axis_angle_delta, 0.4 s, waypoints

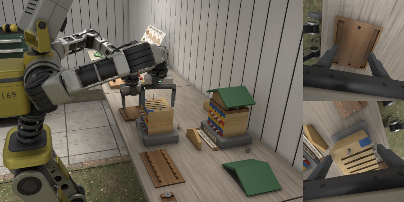R 471 -69 173, 0 0 -100, -96 27 0, 110. L 434 198 46, 0 0 -100, 100 0 0, 74. Base. Camera 85 -1072 666, 31 86 -41, 94 -33 1

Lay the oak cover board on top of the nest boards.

right position: -3.0 -11.1 -0.3; rotation: 0.01 0.01 -1.00 27.8
left position: 0.0 0.0 0.0; rotation: 0.54 -0.01 -0.84 0.6
base: 0.1 0.0 0.0
